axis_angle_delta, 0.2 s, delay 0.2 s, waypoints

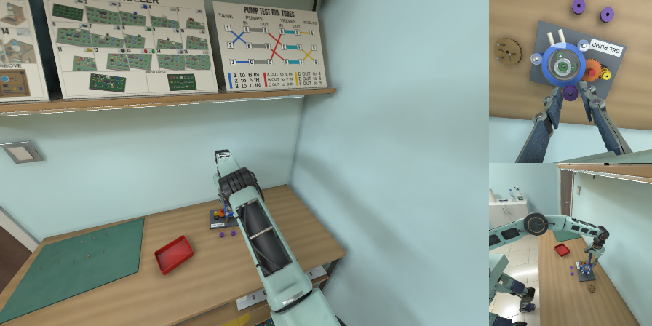R 687 195 881, -1 0 -100, -59 81 0, 32. Base. Camera 10 130 1536, 85 -5 -52, -6 -100 0

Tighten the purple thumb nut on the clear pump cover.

position: 0.0 0.0 0.0; rotation: 0.00 -0.03 1.00 11.8; gripper: 3.1
base: 0.0 0.0 0.0
